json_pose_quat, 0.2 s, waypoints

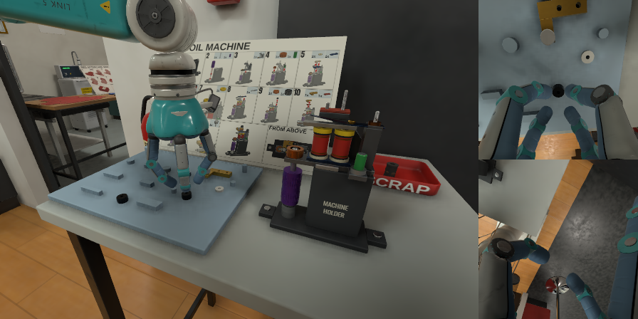R 403 -240 245, 0 -1 -100, -34 -94 1, 30, tips 0 -21 111, 94 0 111, 0 22 111, -93 0 111. L 411 229 46, -1 -1 -100, 61 -79 0, 25, tips 0 20 124, 19 0 123, 0 -19 123, -19 0 123. Base. Head 22 24. Camera 162 35 215, 85 34 -41, 37 -93 0
{"right": {"position": [0.403, -0.240, 0.245], "rotation": [0.003, 0.985, -0.171, 0.000], "gripper": 0.030, "thumb": [0.000, -0.021, 0.111], "index": [0.094, 0.000, 0.111], "middle": [0.000, 0.022, 0.111], "ring": [-0.093, 0.000, 0.111]}, "left": {"position": [0.411, 0.229, 0.046], "rotation": [0.003, 0.947, 0.322, -0.006], "gripper": 0.025, "thumb": [0.000, 0.020, 0.124], "index": [0.019, 0.000, 0.123], "middle": [0.000, -0.019, 0.123], "ring": [-0.019, 0.000, 0.123]}, "base": [0.000, 0.000, 0.000], "head": [0.384, 0.420]}

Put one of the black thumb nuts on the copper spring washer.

{"right": {"position": [0.403, -0.240, 0.244], "thumb": [0.000, -0.022, 0.111], "index": [0.097, 0.000, 0.108], "ring": [-0.097, 0.000, 0.108]}, "left": {"position": [0.411, 0.229, 0.043], "rotation": [0.002, 0.956, 0.293, -0.006], "middle": [0.000, -0.019, 0.124]}}
